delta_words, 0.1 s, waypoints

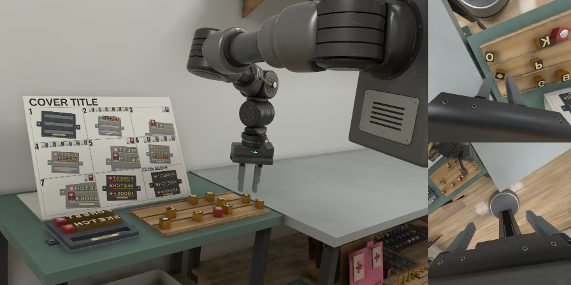R 341 -21 1029, 0 100 0, 93 0 37, 110. L 131 376 1200, 0 100 0, -99 0 -12, 29. Camera 430, 2 21 98, 100 -10 0

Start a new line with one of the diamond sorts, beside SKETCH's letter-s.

R right 0 L left 1 down 19 near 2 tipaway 0 open 1
